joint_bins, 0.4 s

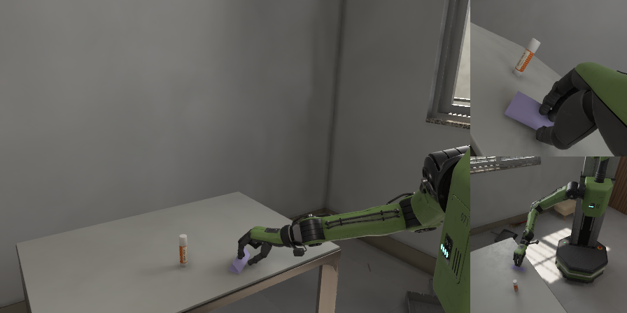R joints -17 55 96 -17 61, 501 -460 494, 50 -5 -87, 85 -18 50, 16, tips 15 31 125, 24 63 125, 6 62 126, -10 40 65. Torso joints 346. Camera 351 538 1101, 18 -94 -27, -98 -19 1

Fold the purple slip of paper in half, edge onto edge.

136 118 146 75 129 81 128 127 128 128 129 128 128 129 128 128 128 128 128
